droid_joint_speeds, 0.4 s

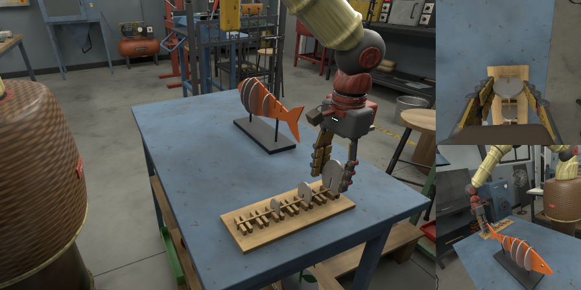R joints 14 59 18 55 0 48 -23, 766 -186 71, -1 1 -100, 15 -99 -1, 60. Torso joints 386. Base. Camera 375 -613 459, 23 84 -50, 96 -29 -3

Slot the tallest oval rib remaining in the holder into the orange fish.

[-0.02, -0.27, -0.01, 0.15, 0.00, 0.13, -0.40, 0.64, 0.000, 0.000, 0.000, 0.000]
